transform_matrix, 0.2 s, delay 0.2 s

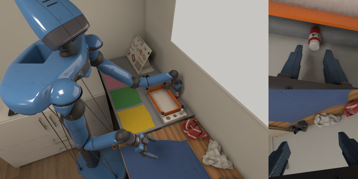R 485 -240 204, 82 0 -57, 0 100 0, 94. L 708 368 87, 31 14 -94, -41 91 0, 42. Base. Camera 434 -691 1133, -8 71 -70, 100 7 -4
right matrix: -0.574 -0.001 0.819 0.485 -0.002 1.000 0.000 -0.240 -0.819 -0.002 -0.574 0.204; gripper: 0.094
left matrix: -0.856 -0.414 0.311 0.708 -0.391 0.910 0.136 0.368 -0.339 -0.005 -0.941 0.087; gripper: 0.042
base: 0.000 0.000 0.000

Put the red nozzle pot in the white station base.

right matrix: -0.575 -0.001 0.818 0.485 -0.003 1.000 -0.001 -0.240 -0.818 -0.003 -0.575 0.204
left matrix: -0.855 -0.414 0.312 0.707 -0.390 0.910 0.138 0.369 -0.341 -0.004 -0.940 0.069
